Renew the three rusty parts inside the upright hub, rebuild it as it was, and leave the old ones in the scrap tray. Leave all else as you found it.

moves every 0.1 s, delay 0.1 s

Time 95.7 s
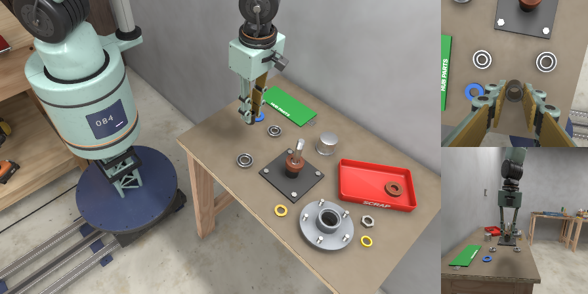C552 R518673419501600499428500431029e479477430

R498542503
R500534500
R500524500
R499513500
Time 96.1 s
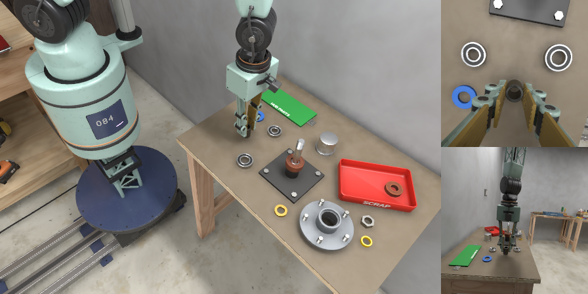C552 R517688420500600500428500431029e492489426

R499507500
hold
hold
R501499500
hold
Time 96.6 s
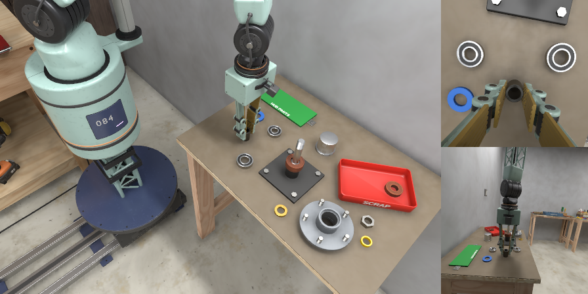C552 R517690420500600500428500431029e493490426

R500500500500500500517
hold
hold
hold
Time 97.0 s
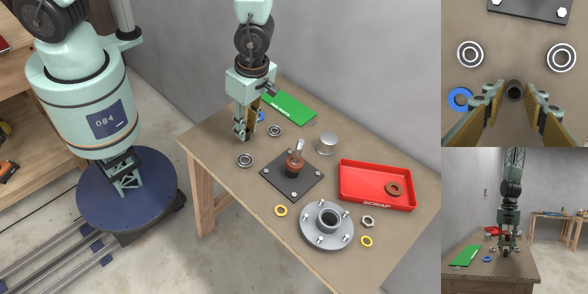C552 R517690420500600500428500431046e493490426

R500499500
R500493500
R500486500
R500476500
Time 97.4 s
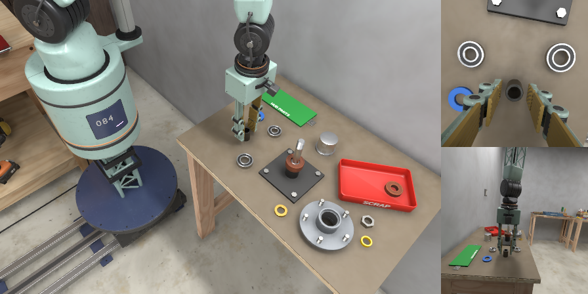C552 R517688420500600500428500431046e491487427

R501469499500500500522
R505462494
R512460486
R519461478
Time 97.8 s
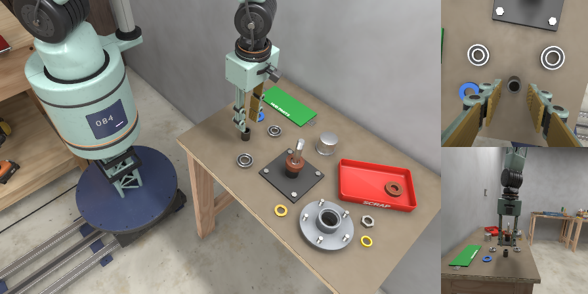C552 R519673418501600500428500431049e478477429

R525464473
R528468469
R529471467
R531474464
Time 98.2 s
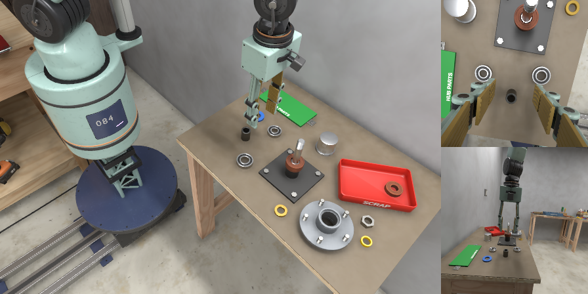C552 R529658406500600501428501431068e470473425

R533478463
R533484463
R532491464
R526504470
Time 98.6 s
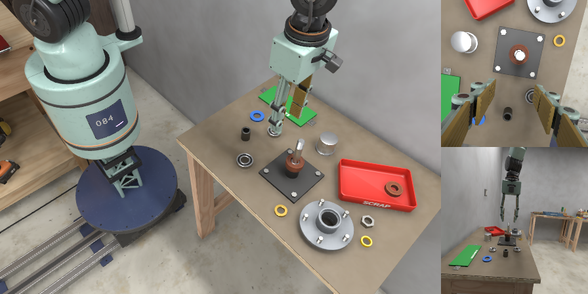C552 R543649391499600501428500431068e473476418

R518518479
R509533490
R503543497
R500549500
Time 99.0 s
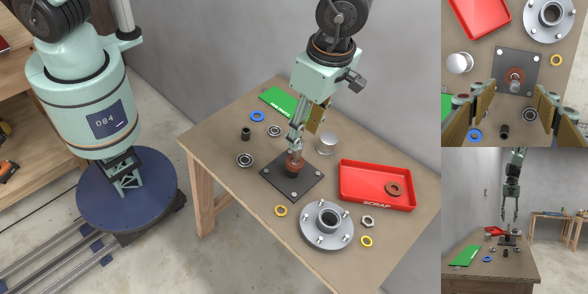C552 R550658383499600501428500431068e482485412

R500549500
R499540500
R499528500
R499514500
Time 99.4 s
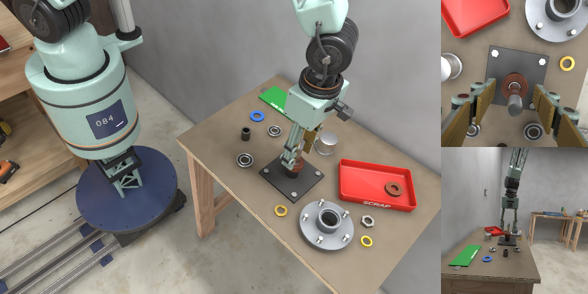C552 R550677383499600500428500431068e492494408

R500506500
R500502500
R500501500
hold
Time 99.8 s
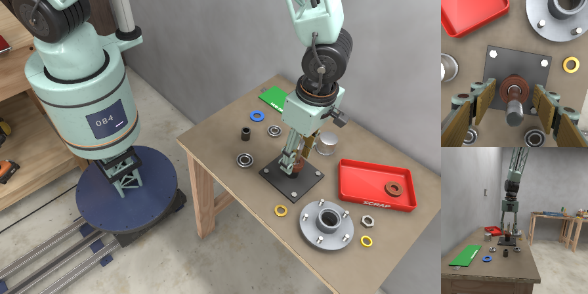C552 R550680383500600500428500431068e492495408

R500499500500500500460
R500500500500500500460
R500500500500500500460
R500500500500500500460
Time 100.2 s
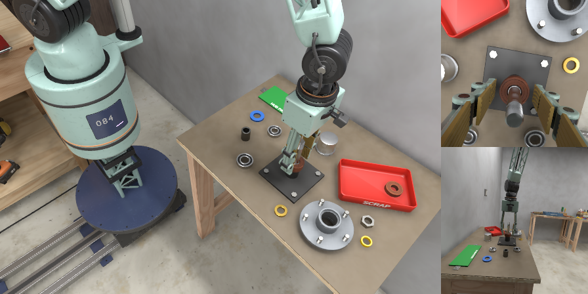C552 R550680383500600500428500431055e492495408

R500500500500500500460
R500500500500500500490
R500500500500500500490
R500500500500500500490
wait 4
R500499500500483500500
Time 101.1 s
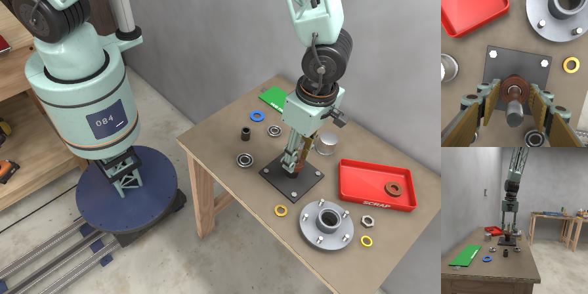C552 R550680383500600500428500431051e492495408

R500498500500466500500
R500497500500460500500
R500497500500460500500
R500496500500460500500
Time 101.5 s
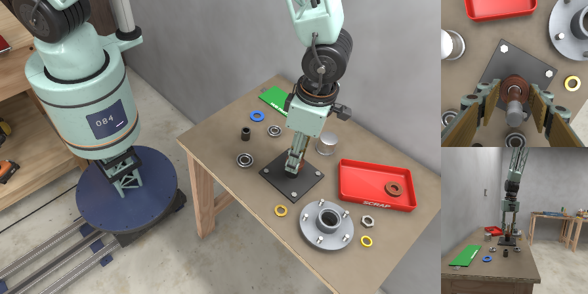C552 R550679383500600500467500405051e492495408

R500495500500460500500
R500495500500459500500
R500495500500459500500
R500495500500460500500
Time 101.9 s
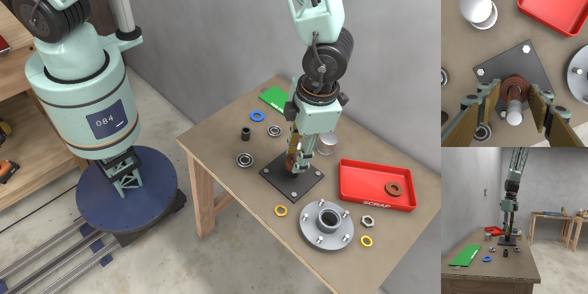C552 R550679383500600500528500404051e492494408

R500494500500460500500
R500494500500460500500
R500494500500460499500
R500495500500460499500
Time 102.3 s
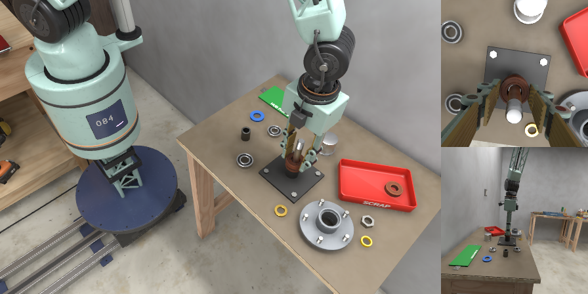C552 R550678383499600500578501437051e491494409

R500495500500460500500
R500496500500460500500
R500496500500460500500
R500494500500466500500
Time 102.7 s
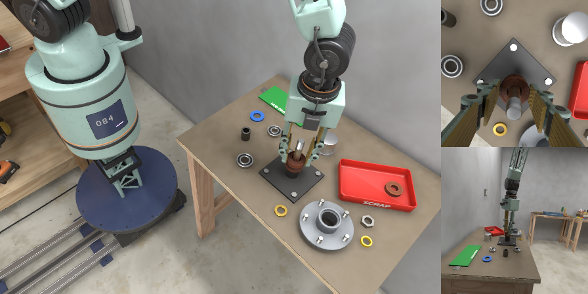C552 R550676383500600500600500494051e490492409

R500486500500481500500
R499474500
R499461500
R500454500
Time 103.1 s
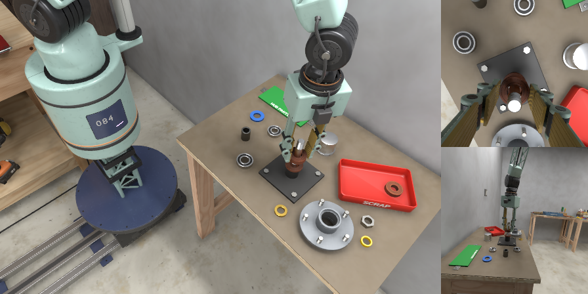C552 R550667383500600500598500518051e484486412

R500454500
R503459499500504501500
R511470498500516501500
R522482496500528501500
